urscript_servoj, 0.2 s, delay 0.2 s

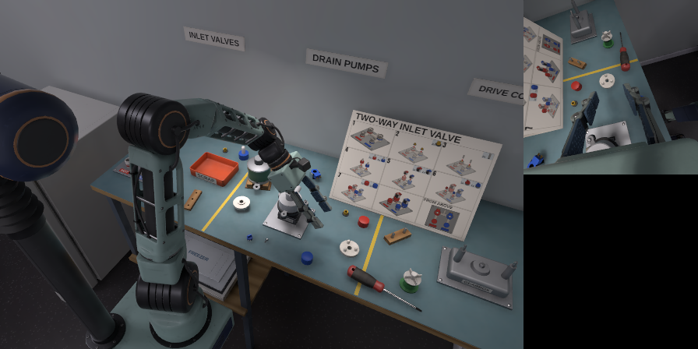R joints -20 11 -26 120 -45 56 -67, 414 -209 132, -1 -66 -75, -100 1 0, 56. Torso joints 298. Base. Camera -224 -368 868, 65 35 -68, 45 -89 -2
servoj([-0.3406, 0.1943, -0.4470, 2.0890, -0.7894, 0.9781, -1.1637])
rq_move(151)
set_torso([0.298])
set_base([0.000, 0.000, 0.0000])

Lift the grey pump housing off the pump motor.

servoj([-0.4374, 0.1937, -0.3311, 1.9554, -0.6812, 1.1205, -1.2078])
rq_move(179)
set_base([0.000, 0.000, 0.0001])
